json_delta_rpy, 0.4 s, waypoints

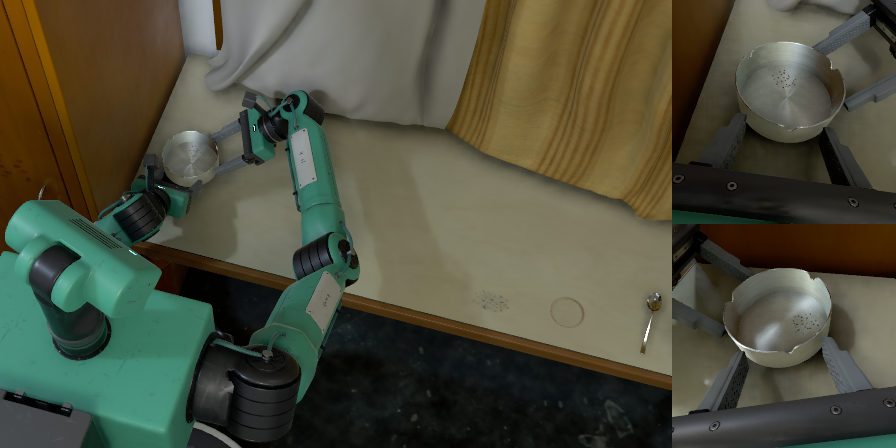R 689 32 29, -32 76 -57, 92 39 1, 73. L 603 93 27, 82 -4 -58, -6 -100 -1, 73. Camera -439 -434 1819, 50 9 -86, 25 -97 4

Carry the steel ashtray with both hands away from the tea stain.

{"right": {"position": {"x": -1.7, "y": 3.1, "z": -2.5}, "rotation": {"roll": 0.1, "pitch": 0.1, "yaw": -0.4}}, "left": {"position": {"x": 3.5, "y": 0.3, "z": -2.6}, "rotation": {"roll": 0.3, "pitch": 0.0, "yaw": 0.2}}}
